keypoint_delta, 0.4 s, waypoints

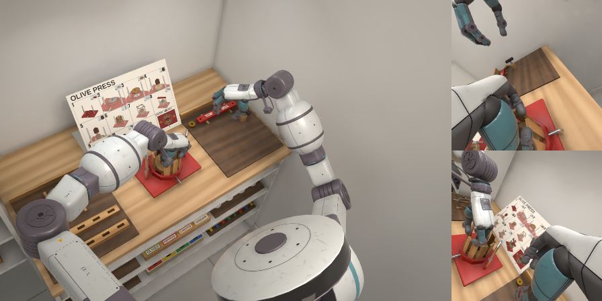R 182 1170 1028, -16 98 5, -94 -17 29, 45, tips 22 25 153, 34 90 155, 9 91 154. L 4 1307 883, -1 100 -2, -68 -2 -73, 15, tips 24 -34 133, 26 -82 135, 9 -55 87. Base. Camera 1430, 12 80 58, 99 -15 0

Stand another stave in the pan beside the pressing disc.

R500500500496499501504500498t500500500i500500500m500500500 L468458472502501504496501497t500500500i500500500m500501506 B500500500
